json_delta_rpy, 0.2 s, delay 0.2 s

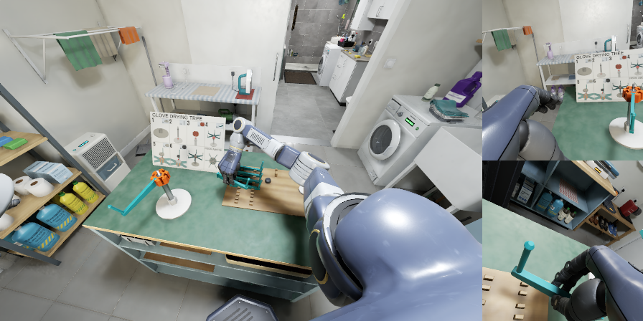R 516 -234 981, -2 3 -100, -51 86 3, 4, tips 15 36 124, 25 55 126, 6 56 125, -10 40 58, -21 40 53. L 515 350 1169, 15 -58 -80, -92 21 -32, 96, tips 15 12 123, 21 -106 124, 4 -106 125, -13 -107 122, -28 -104 102. Base. Camera 107 -42 1533, 63 -36 -69, -50 -87 0

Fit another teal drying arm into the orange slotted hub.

{"right": {"position": {"x": 13.6, "y": 31.6, "z": 41.8}, "rotation": {"roll": 0.1, "pitch": -0.3, "yaw": -13.4}, "grip": 0.00}}
